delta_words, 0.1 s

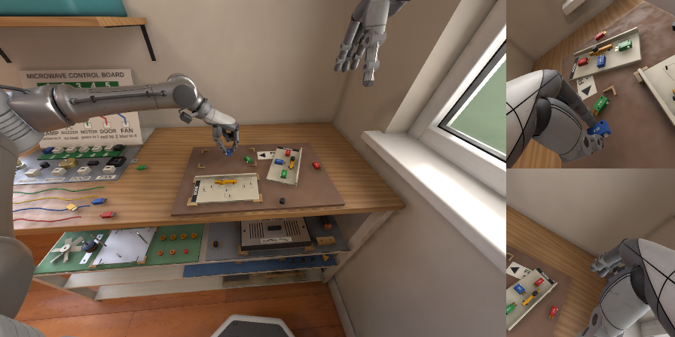R 199 78 385, 0 100 0, 7 0 100, 104, tips 9 -10 133, 25 112 135, 7 113 135, -11 113 131. L -88 348 499, -1 100 1, -97 0 -23, 3, tips 16 -37 134, 17 -65 136, 7 -47 76, -11 -44 68. Camera 415, 0 66 75, 100 0 0

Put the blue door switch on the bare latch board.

R right 0 tipaway 0 L right 3 up 3 near 50 cw 3 close 3t502482494i503518494m500500497r500500498
